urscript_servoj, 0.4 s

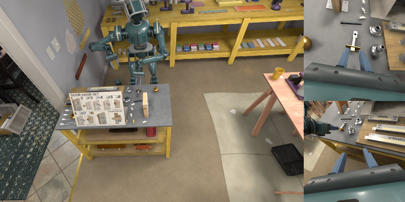R joints 34 70 -23 133 -116 64 27, 464 -238 164, 69 34 -64, 43 -90 -1, 50. L joints 68 9 -69 77 -150 72 53, 641 -23 68, 69 -14 -71, -19 -98 2, 30. Torso joints 322. Base. Camera 1818 117 1258, -62 -1 -78, 5 100 -6
servoj([0.5930, 1.2218, -0.4011, 2.3154, -2.0180, 1.1221, 0.4763]) # right
rq_move(139) # right
servoj([1.1882, 0.1548, -1.2053, 1.3397, -2.6170, 1.2488, 0.9316]) # left
rq_move(186) # left
set_torso([0.322])
set_base([0.000, 0.000, 0.0000])

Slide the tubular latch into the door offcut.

servoj([0.5913, 1.2225, -0.4016, 2.3152, -2.0184, 1.1205, 0.4760]) # right
servoj([1.1595, 0.1133, -1.2234, 1.1964, -2.6418, 1.1349, 0.9058]) # left
set_base([0.000, 0.000, 0.0001])
